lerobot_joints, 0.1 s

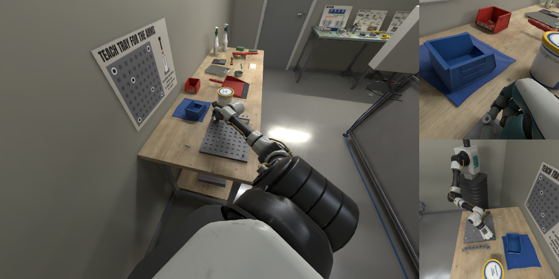R joints 11 44 80 44 -49 39, 520 -517 937, 27 35 -90, 80 -60 1, 2, tips 18 34 106, 18 58 108, 7 44 68, -10 41 60, -21 41 54. Torso joints 444. Base. Head -43 50. Camera 48 -59 1542, 47 -43 -77, -68 -74 0
{"j1.pos": 10.6, "j2.pos": 44.3, "j3.pos": 80.4, "j4.pos": 43.5, "j5.pos": -48.9, "j6.pos": 38.7, "grip.pos": 2, "thumb_x.pos": 17.9, "thumb_y.pos": 33.9, "thumb_z.pos": 105.9, "index_x.pos": 18.4, "index_y.pos": 57.7, "index_z.pos": 107.7, "middle_x.pos": 6.7, "middle_y.pos": 44.4, "middle_z.pos": 67.5, "ring_x.pos": -10.0, "ring_y.pos": 41.2, "ring_z.pos": 59.8, "little_x.pos": -21.2, "little_y.pos": 40.6, "little_z.pos": 53.8, "t1.pos": 444.2, "forward.pos": 0.0, "left.pos": 0.0, "turn_left.pos": 0.0, "pan.pos": -42.6, "tilt.pos": 50.1}

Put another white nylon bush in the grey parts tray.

{"j1.pos": 10.7, "j2.pos": 44.3, "j3.pos": 79.6, "j4.pos": 44.1, "j5.pos": -48.6, "j6.pos": 38.6, "grip.pos": 0, "thumb_x.pos": 17.1, "thumb_y.pos": 34.8, "thumb_z.pos": 105.0, "index_x.pos": 18.4, "index_y.pos": 54.8, "index_z.pos": 106.2, "middle_x.pos": 6.6, "middle_y.pos": 44.4, "middle_z.pos": 67.7, "ring_x.pos": -10.2, "ring_y.pos": 41.8, "ring_z.pos": 59.1, "little_x.pos": -20.8, "little_y.pos": 40.7, "little_z.pos": 53.8, "t1.pos": 444.2, "forward.pos": 0.0, "left.pos": 0.0, "turn_left.pos": 0.0, "pan.pos": -42.6, "tilt.pos": 50.1}
